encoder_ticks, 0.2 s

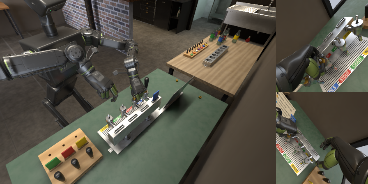R joints 126 41 -108 113 -96 69 -113, 484 -120 1135, 0 1 -100, 99 14 0, 50, tips 15 14 124, 24 79 125, 6 79 125, -10 40 66, -22 39 59. L joints 72 36 -73 102 58 -66 34, 527 71 968, -1 -2 -100, -85 53 0, 8, tips 17 -31 107, 18 -62 108, 6 -45 63, -10 -43 56, -22 -42 51. Torso joints 441. Base. Camera 817 -446 1590, -34 64 -69, 87 49 3
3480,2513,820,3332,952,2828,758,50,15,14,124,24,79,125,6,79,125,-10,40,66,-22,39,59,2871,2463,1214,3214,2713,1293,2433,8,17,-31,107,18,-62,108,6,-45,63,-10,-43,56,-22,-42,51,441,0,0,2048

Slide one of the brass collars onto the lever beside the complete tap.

3480,2513,820,3332,952,2828,758,50,15,14,124,24,79,125,6,79,125,-10,40,66,-21,39,59,2872,2463,1214,3214,2713,1293,2433,7,17,-30,107,18,-62,108,6,-45,63,-10,-43,56,-22,-42,50,441,0,0,2048
